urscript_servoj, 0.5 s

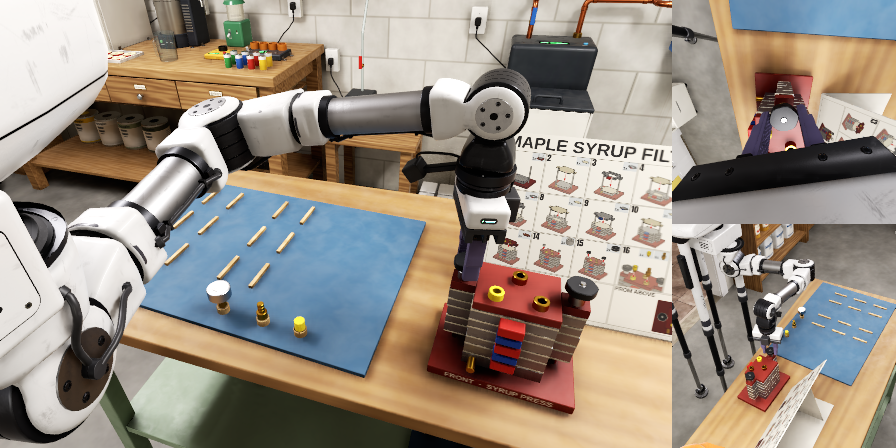R joints -14 94 78 103 83 101 163, 631 -300 172, 1 0 -100, 96 28 1, 36. Torso joints 652. Base. Camera 130 -317 567, 76 32 -57, 37 -93 -3
servoj([-0.2424, 1.6466, 1.3673, 1.7988, 1.4549, 1.7547, 2.8502])
rq_move(172)
set_torso([0.652])
set_base([0.000, 0.000, 0.0000])

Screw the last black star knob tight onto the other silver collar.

servoj([-0.2427, 1.6493, 1.3697, 1.7984, 1.4526, 1.7522, 2.7902])
rq_move(137)
